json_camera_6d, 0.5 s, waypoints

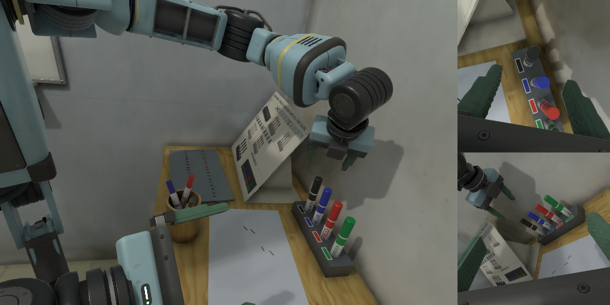R 2 130 299, 83 -9 55, 27 93 -26, 110. L 233 18 568, 10 53 84, 92 27 -28, 67. Base. Camera 503, 11 -87 -49
{"right": {"position": [0.002, 0.130, 0.299], "rotation": [0.483, -0.365, -0.796, 0.270, 0.927, -0.262], "gripper": 0.110}, "left": {"position": [0.233, 0.018, 0.568], "rotation": [0.373, -0.803, 0.465, 0.922, 0.266, -0.280], "gripper": 0.067}, "base": [0.000, 0.000, 0.000]}

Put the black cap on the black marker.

{"right": {"position": [0.002, 0.130, 0.299], "rotation": [0.483, -0.365, -0.796, 0.269, 0.927, -0.262], "gripper": 0.110}, "left": {"position": [0.229, 0.012, 0.550], "rotation": [0.370, -0.805, 0.464, 0.924, 0.267, -0.273], "gripper": 0.080}, "base": [0.000, 0.000, 0.000]}
